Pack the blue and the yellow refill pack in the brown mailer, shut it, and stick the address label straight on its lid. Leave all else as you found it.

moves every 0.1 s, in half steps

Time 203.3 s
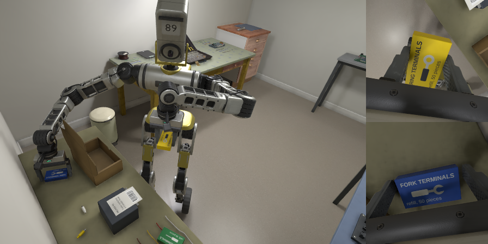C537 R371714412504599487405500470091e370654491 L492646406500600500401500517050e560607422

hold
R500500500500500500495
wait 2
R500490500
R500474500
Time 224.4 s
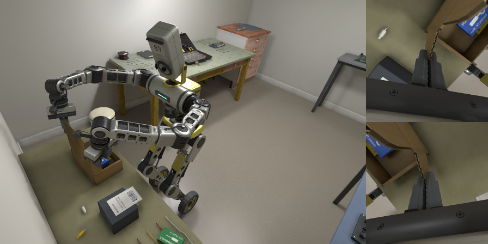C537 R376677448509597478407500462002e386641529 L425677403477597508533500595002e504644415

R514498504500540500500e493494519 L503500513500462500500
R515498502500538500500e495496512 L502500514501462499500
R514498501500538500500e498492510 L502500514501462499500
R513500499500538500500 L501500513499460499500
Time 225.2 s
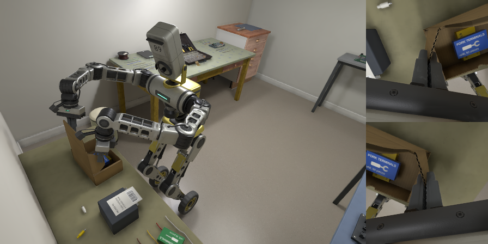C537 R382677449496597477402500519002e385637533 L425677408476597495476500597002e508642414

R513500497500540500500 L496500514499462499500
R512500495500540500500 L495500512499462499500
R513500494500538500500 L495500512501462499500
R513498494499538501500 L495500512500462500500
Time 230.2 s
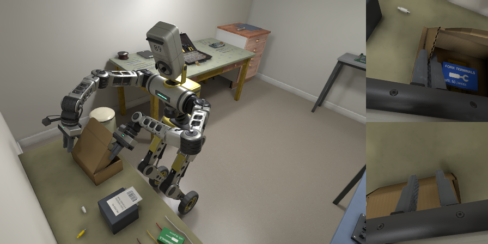C537 R385685425480596479428500569028e400637510 L430688422445559441425497566002e517647411

R546566462
R538558477
R527548492
R516538500
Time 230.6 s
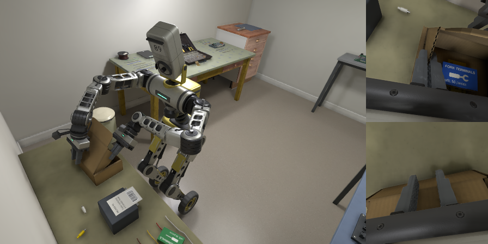C537 R392697421480595478428500569028e403643505 L430688422445559441425497566002e517647411

R510532505
R505522506501500499500
hold
hold
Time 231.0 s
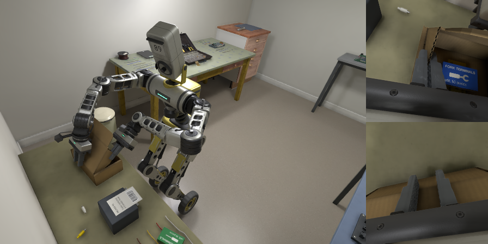C537 R393700422481596480428500569028e402644505 L430689422445559440425497566002e517647411

hold
L500500500501498501526
hold
L499500499501500499500
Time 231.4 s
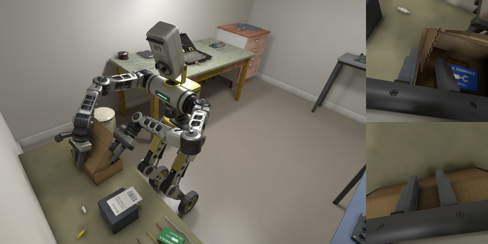C537 R393700422481596480428500569028e402644505 L430689422445558440425496566028e517647411

R500506500 L500500500
L500500500500500500500
hold
L508502506
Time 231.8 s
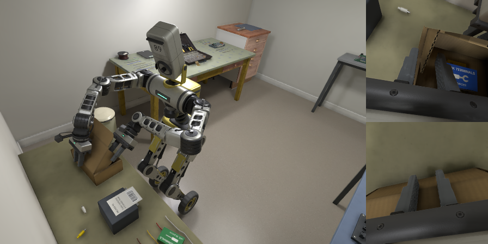C537 R393700422480596479428500569028e402644506 L430689422445559440425497566028e517647411

L523504520
L535504533
L540504539
L530498537503502500500
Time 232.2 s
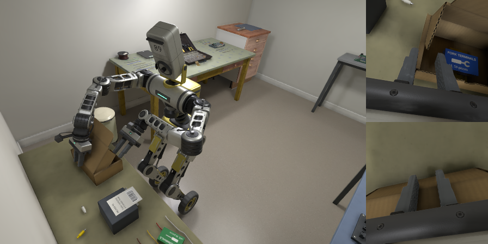C537 R393700422480596479428500569028e402644506 L437689429445559441425496566028e518647411

L514488533505504503500
L492470536510512505500e503480503
L477452547515520508500
L468438555519526510500
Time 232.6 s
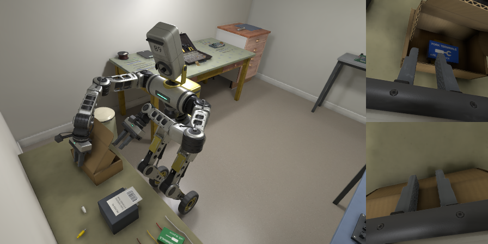C537 R393700422480596479428500569028e402645506 L435681438436561452433487573028e519644411

L465432560521528511500
L467432559522530513500
L468436555522530513500
L472442546521528511500e510492499
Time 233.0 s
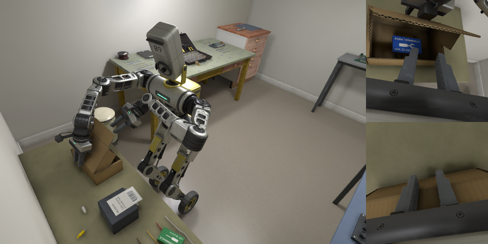C537 R393700422480596479428500569028e402645506 L428667450423560477452469582028e520642411

L476450540521528511500e517500495
L486458529522530513500e529514493
L492470518522530513500e537524491
L493478507522528513500e540528491
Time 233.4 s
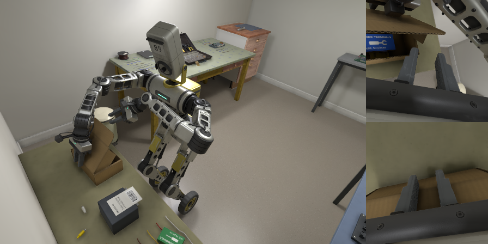C537 R393700422480596479428500569028e402645506 L425659456416554504473453584028e525643410

L490484498522528513500
L485482489516522509500
L475484484508512506500
L474488489
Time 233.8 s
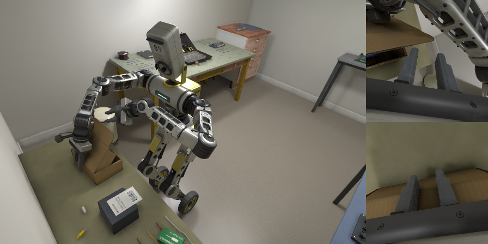C537 R393700422480596479428500569028e402645506 L421655454415548520488443581028e530648409

hold
L497500497500500500500
hold
hold
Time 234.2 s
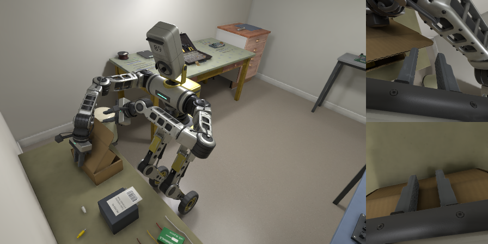C537 R393700422480596479428500569028e402645506 L420655453415548521488443581028e528648409

R501500499500500500500 L497512497
R501500499501498499500 L496522496
L499528499
R500500500501498499500 L504528504499500501500
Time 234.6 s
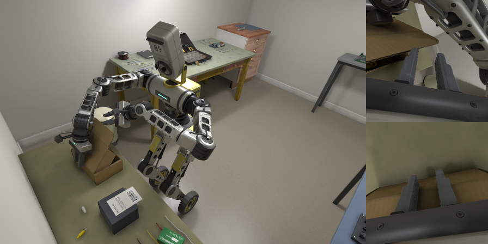C537 R394700422481596480427500568028e403645505 L420659453414547521488443582027e529650409

R500502500501500499500 L507532507499500501500
R500502500501500499500 L507536507499500501500
R500502500501500499500 L505540506494500502500
L503542503493500504500
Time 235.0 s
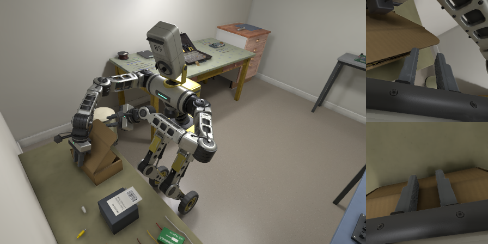C537 R393700422482596480427500568028e403645505 L422664456413544520492446584026e531654409

L500542500493498504500
R504504502 L499544496493498504500
L495546491491498505500e506524500
R505504503501500499500 L492544488491496505500e501524501
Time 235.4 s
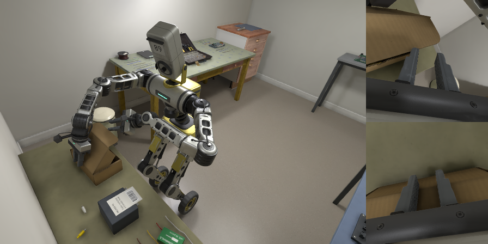C537 R393700422482596480427500569028e403645505 L423671456410541517494451587027e532659409

R504504502500500500500 L494540490491498508500e503528503
L496536493491498508500
R503504500499500501500 L495536491494498505500
R503504500497500503500 L491534490494498502500
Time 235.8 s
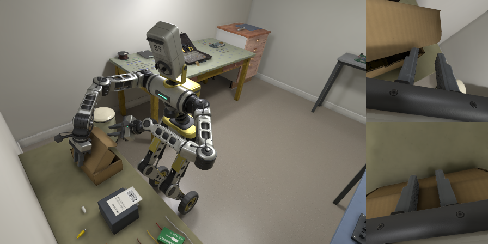C537 R393700422481596479427500569028e402645505 L422679455408537515496455589027e533665409

R503502500496498504500 L488532487
R503502500494498505500 L487530485500500500500
R501502501492500509500 L487530485
R500502500488500513500 L488530487
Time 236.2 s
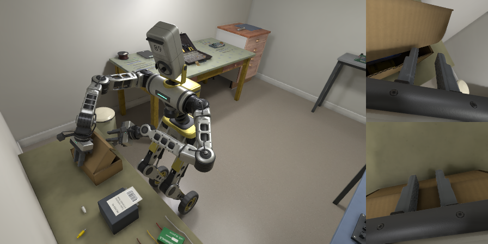C537 R393700422476594474427500568028e401644507 L420685453408537515497456590028e533669410

R500500500485500516500 L492528488
R501500499482500519500 L494528490
R501500499476500521500 L498524494
R500500500473500524500e486480523 L500518500e501508501
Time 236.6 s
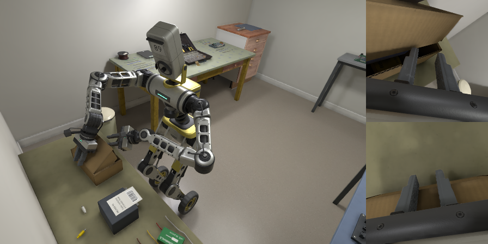C537 R393699421464585461427500569028e397641512 L419691452408537515496455589028e533673411

R501500501473500527500 L501508501
R501500501471498528500 L501500501
R501502501474498525500 L501496501
R501504501477500523500 L503492503
